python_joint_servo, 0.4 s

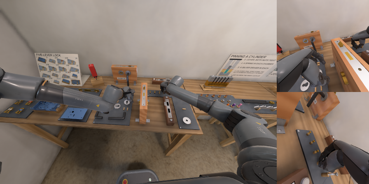R joints 41 53 -54 83 42 -46 20, 694 -280 31, 9 -21 -97, 93 38 0, 0, tips 17 39 124, 24 56 124, 6 54 125, -13 40 63. L joints 95 57 -117 121 23 -41 135, 554 9 130, 4 -39 -92, -100 -6 -2, 25, tips 16 -18 123, 26 -75 125, 6 -44 74, -13 -40 67. Torso joints 704. Base. Camera 131 -6 612, 70 -5 -71, -7 -100 0
right.servo_j([0.723, 0.917, -0.937, 1.453, 0.725, -0.799, 0.347])
right.gripper.move(0.000)
right.move_thumb(0.017, 0.039, 0.124)
right.move_index(0.024, 0.056, 0.124)
right.move_middle(0.006, 0.054, 0.125)
right.move_ring(-0.013, 0.040, 0.063)
left.servo_j([1.660, 1.002, -2.041, 2.106, 0.407, -0.718, 2.360])
left.gripper.move(0.025)
left.move_thumb(0.016, -0.018, 0.123)
left.move_index(0.026, -0.075, 0.125)
left.move_middle(0.006, -0.044, 0.074)
left.move_ring(-0.013, -0.040, 0.067)
torso.move(0.704)
base.move(0.000, 0.000, 0.000)

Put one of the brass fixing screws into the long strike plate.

right.servo_j([0.736, 0.943, -0.921, 1.493, 0.749, -0.836, 0.344])
right.move_thumb(0.017, 0.042, 0.123)
right.move_index(0.024, 0.055, 0.124)
right.move_middle(0.006, 0.052, 0.124)
left.gripper.move(0.026)
left.move_thumb(0.017, -0.018, 0.123)
left.move_middle(0.006, -0.044, 0.075)
